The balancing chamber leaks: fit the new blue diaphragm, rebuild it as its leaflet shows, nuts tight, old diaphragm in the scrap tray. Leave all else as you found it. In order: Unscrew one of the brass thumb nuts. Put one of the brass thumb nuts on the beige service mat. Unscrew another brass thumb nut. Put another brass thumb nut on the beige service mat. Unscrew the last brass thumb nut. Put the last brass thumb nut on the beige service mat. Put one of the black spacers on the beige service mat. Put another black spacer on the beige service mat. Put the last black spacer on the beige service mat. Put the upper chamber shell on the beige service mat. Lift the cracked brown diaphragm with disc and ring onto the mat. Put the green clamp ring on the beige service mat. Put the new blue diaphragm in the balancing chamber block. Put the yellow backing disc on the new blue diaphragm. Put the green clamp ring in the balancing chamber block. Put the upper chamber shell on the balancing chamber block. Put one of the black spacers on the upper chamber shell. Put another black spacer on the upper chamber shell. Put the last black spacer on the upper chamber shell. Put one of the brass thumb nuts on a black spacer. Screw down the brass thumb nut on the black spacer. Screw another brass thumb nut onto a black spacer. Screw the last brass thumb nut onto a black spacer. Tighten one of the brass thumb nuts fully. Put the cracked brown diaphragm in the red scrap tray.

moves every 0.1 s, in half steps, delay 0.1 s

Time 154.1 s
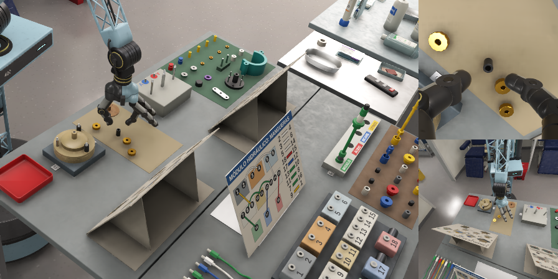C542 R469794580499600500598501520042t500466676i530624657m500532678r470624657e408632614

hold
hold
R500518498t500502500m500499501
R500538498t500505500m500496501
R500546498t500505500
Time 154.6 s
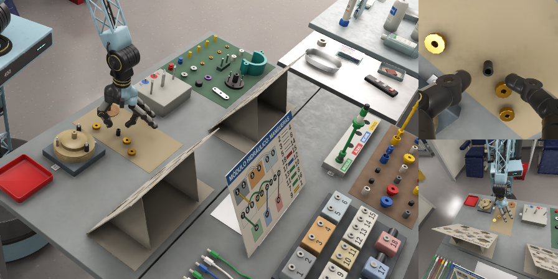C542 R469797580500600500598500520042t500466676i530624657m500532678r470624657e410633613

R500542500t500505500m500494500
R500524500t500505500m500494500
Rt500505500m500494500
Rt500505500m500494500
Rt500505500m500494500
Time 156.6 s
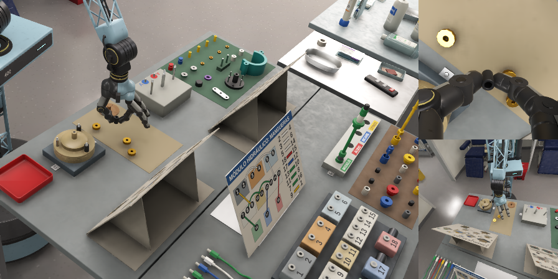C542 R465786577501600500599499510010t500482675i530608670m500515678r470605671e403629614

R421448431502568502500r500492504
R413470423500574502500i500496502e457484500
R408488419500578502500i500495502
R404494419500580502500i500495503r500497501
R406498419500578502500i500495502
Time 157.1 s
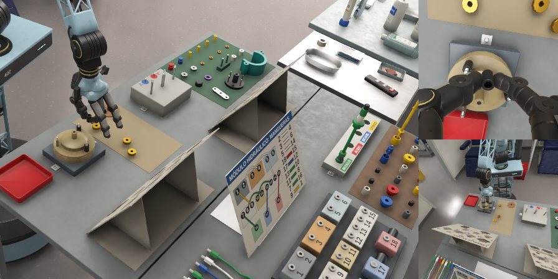C542 R443775558501600501585500447009t500482675i530601674m500515678r470596676e387622614

R411498422500574502500i500496502
R428498438500560502500
R450498458500542502500i500497501
R474500478500522502500
hold
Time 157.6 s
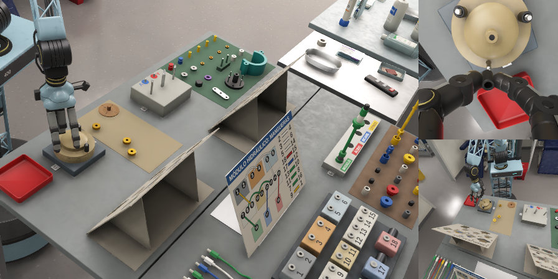C542 R424775542501600501546500411009t500482675i530595676m500515678r470594676e383621610

hold
hold
R498520498
R497538495
R498542498
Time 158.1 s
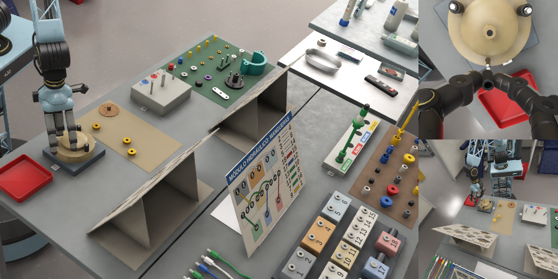C542 R424778541500600501545500411009t500482675i530594676m500515678r470594676e385622609

R498536500
R498534502
R500536500
R500534500
R500530500
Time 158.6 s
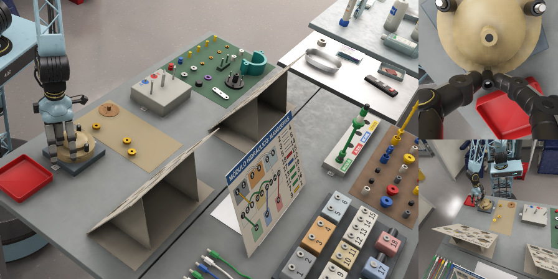C542 R424788541500600501545501411009t500482675i530594676m500515678r470594676e393626604

R500518500
hold
R500500500
hold
Rt500512495m500480491
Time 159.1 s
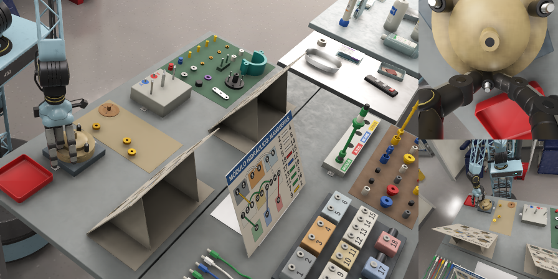C542 R424791541500600501545500411009t500482675i530594676m500514678r470594676e396628602

Rt500504499m500493498
R500498500t500499500m500501500
hold
Rt500499500
Rm500500499
R500496500t500497499m500502499
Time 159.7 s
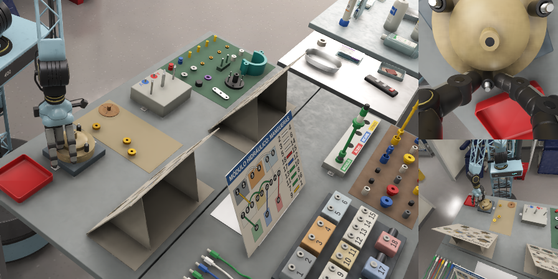C542 R424791541500600501545500411014t500480676i530594676m500517678r470594676e396627602

R500472500t500493500i500510495m500508500r500510495
R504444501500498500500t500489500i500519489m500512500r500519489e466478531
R515416506500490500500t500488500i500520489m500512500r500520489e447472541
R537408510500478500500t500488500i500519487m500511500r500519487
R573436521500456500500t500488500i500513490m500511500r500512491
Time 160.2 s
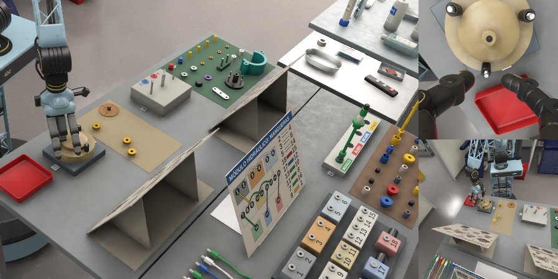C542 R426777542501600500549500413036t500469676i530613666m500528678r470613666e388623608

R608474529500434502500i500508493m500509500r500509493
R627498535500422502500t500495500i500505496
R627502537500422500500
R623502536500422500500i500501499r500501499
R623510534500422500500
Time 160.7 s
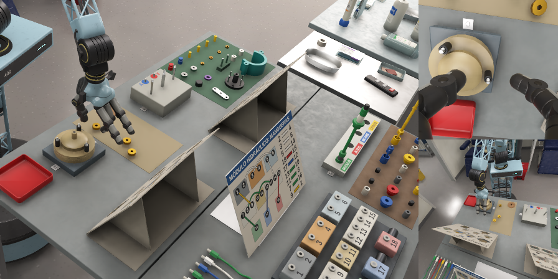C542 R455771550500600500591500459056t500459676i530625657m500539678r470624657e392625611

R620534533502428498500
R604558530502436498500
R579586522500452498500e582552482
R552604516498468498500e576554480
R525594508498484498500e558546478
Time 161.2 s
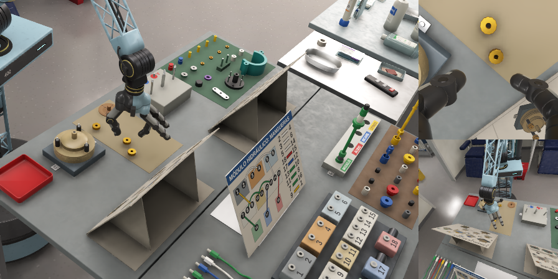C542 R482786557498600500599502515056t500459676i530624657m500539678r470625657e412636607

R508570500501494496500e537532482
R500536498e517516489
Re503504495
hold
hold
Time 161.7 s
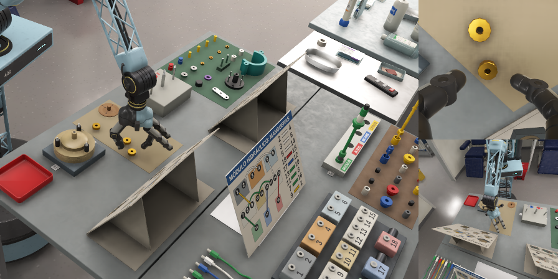C542 R484798558500600500598500521056t500459676i530624657m500539678r470625657e422643603

hold
hold
R498514500t500503500m500497500
R498528500t500505500m500495500
R500534500
R500528500t500505500m500495500
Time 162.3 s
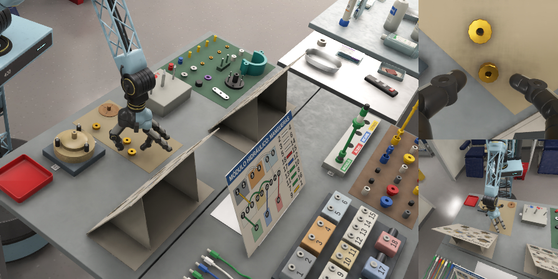C542 R484801558500600500598500520053t500461676i530624657m500537678r470625657e423645602

R498518500t500505500m500495500
Rt500505500m500495500
Rt500505500m500495500
Rt500505500m500495500
Rt500505500m500495500
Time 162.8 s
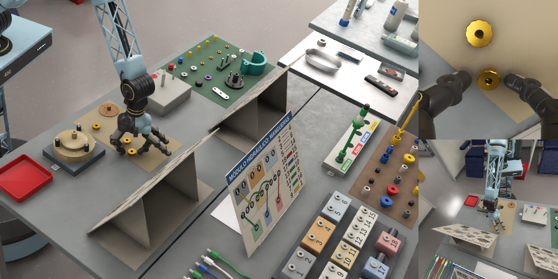C542 R484805558500600500598500520039t500468676i530624657m500530678r470625657e425647601

Rt500505500m500495500
Rt500505500m500495500
Rt500505500m500495500
Rt500501500m500499500
Rt500506498i500498502m500490497r500497503
Rt500513495i500493506m500479492r500493506
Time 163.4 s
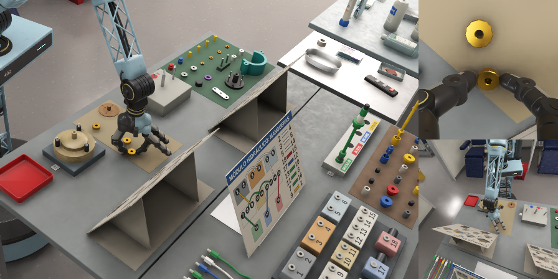C542 R484805558500600500598500520027t500474676i530624657m500524678r470625657e425646601

Rt500519492m500471487r500493506
R500496500t500518493i500492506r500492506
R500474500t500519493i500492506m500472488r500492506
R496446499500504500500i500492506r500492506
R479416495500514500500i500492505r500492505
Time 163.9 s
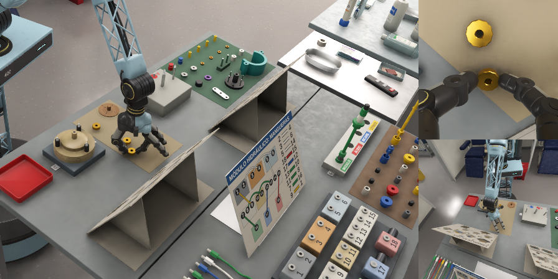C542 R484804558500600500598500520023t500476675i530615664m500522678r470615665e424645601

R460398489500524500500i500492505r500492505
R433404481500540500500i500492505r500492505
R409424475502556502500i500492505r500492505
R392450469502566502500i500492505m500471488r500493504
R384470467502572502500
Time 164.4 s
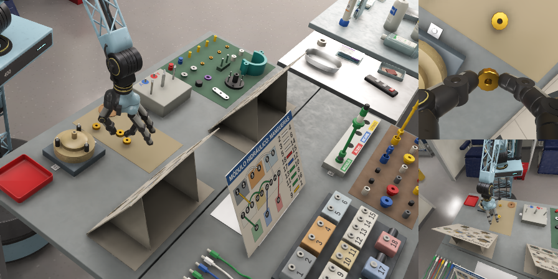C542 R470781554500600500600500491023t500476675i530603672m500522678r470603673e406631608

R380482467500576502500
R379486466500576502500e448476513
R379486466500576500500i500500499r500498501e450478511
R384486469502572502500e452480505
R407490475502558502500e463486502
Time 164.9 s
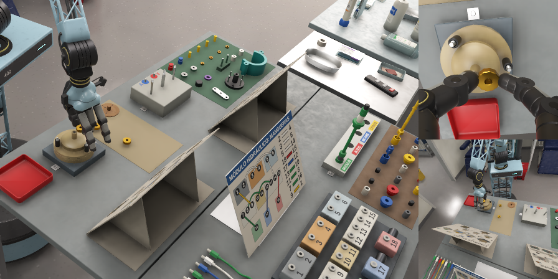C542 R439775545501600500571499429023t500476675i530598676m500522678r470599675e389623611

R435494481500540502500i500497501
R467498490500520502500
R490500498500506502500
R500500498
R500500500500500502500
